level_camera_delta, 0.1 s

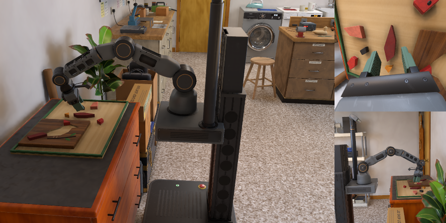R -440 665 1549, 32 90 30, 24 23 -95, 50. Base. Camera 755, 1 41 91, 100 -1 0

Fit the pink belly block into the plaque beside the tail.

R509500525507472495500 B500500500
